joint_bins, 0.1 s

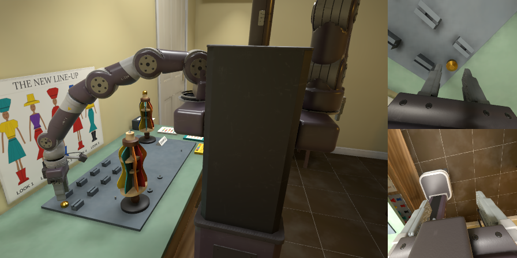R joints 21 -8 48 113 0 27 -21, 302 -278 351, 0 0 -100, 0 -100 0, 94. L joints 112 87 14 41 0 39 8, -127 653 73, 0 -1 -100, -86 -50 0, 42. Torso joints 882. Base. Camera -712 -6 621, 90 24 -35, 26 -96 2

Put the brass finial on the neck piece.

128 128 128 128 128 128 128 255 128 129 127 127 128 129 128 114 128 128 128 128
